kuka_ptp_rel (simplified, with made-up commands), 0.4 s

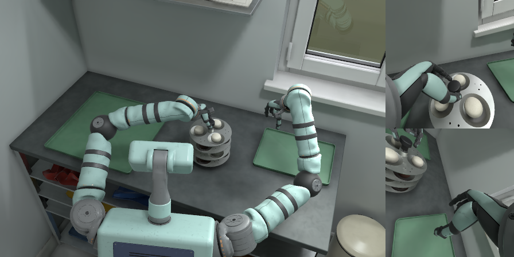R joints 91 72 -11 81 129 -130 44, 620 -345 197, 0 0 -100, 87 50 0, 42, tips 12 2 104, 13 76 105, 5 36 62. L joints 133 37 -68 89 101 -94 130, 595 -113 189, 6 -47 -88, -99 -13 0, 22, tips 13 -15 104, 13 -63 105, 5 -36 62. Torso joints 65. Base. Camera -476 -177 1155, 73 9 -68, 12 -99 0

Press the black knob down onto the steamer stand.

R: PTP_REL {A1 0.00, A2 -0.03, A3 0.00, A4 -0.05, A5 -0.03, A6 0.00, A7 -0.04}
R: GRIP(42.0)
L: PTP_REL {A1 0.10, A2 -0.22, A3 -0.23, A4 -0.37, A5 0.46, A6 -0.27, A7 0.48}
L: GRIP(17.6)
L: SET_thumb({thumb_x 0.1, thumb_y 0.2, thumb_z 0.1})
L: SET_index({index_x 0.1, index_y 5.4, index_z 0.0})
